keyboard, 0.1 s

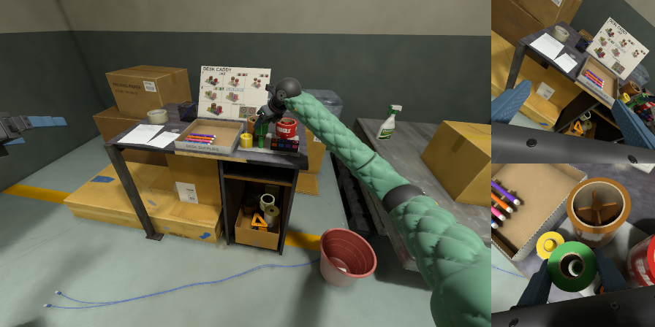R 70 363 790, -37 81 46, 78 -1 63, 54. L -459 198 393, 8 38 92, 94 -33 5, 110. Base. Camera 486, 0 59 81, 100 0 0

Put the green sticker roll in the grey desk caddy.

R> f10 x10
